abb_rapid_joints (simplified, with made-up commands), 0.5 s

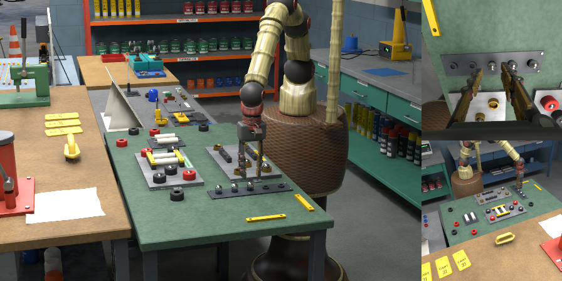R joints -49 23 31 82 0 44 143, 430 464 72, -1 -2 -100, 100 -5 -1, 44. Torso joints 248. Base. Camera 1176 2330 832, -29 -91 -31, -95 31 0
MoveAbsJ [-49.3,23.2,31.3,81.8,-0.4,44.2,142.6], v10, fine, tool0;
g_MoveTo 43.6;
Set_torso [247.8];
Set_base [0.0,0.0,0.0];

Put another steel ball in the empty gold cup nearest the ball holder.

MoveAbsJ [-49.2,23.7,31.8,81.9,-0.3,42.9,142.4], v20, fine, tool0;
Set_base [0.1,0.0,0.0];
